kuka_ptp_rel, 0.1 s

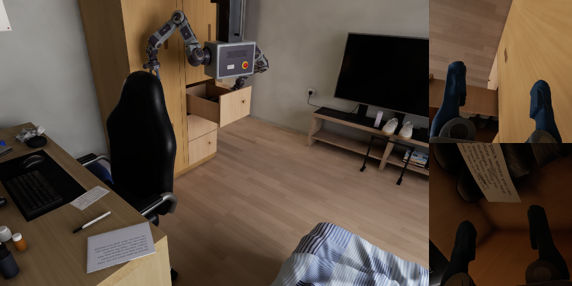R joints 34 56 114 81 50 -16 105, 327 -232 115, 4 64 -77, -5 -77 -64, 58. L joints 145 1 -50 118 -35 -32 83, 309 404 388, 5 -3 -100, 96 29 4, 72. Torso joints 506. Base. Camera -1443 1036 847, 74 -48 -47, -54 -84 1

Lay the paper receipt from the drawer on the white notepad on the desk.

R: PTP_REL {A1 -0.51, A2 -1.07, A3 -0.36, A4 -1.40, A5 -0.94, A6 0.01, A7 -0.33}
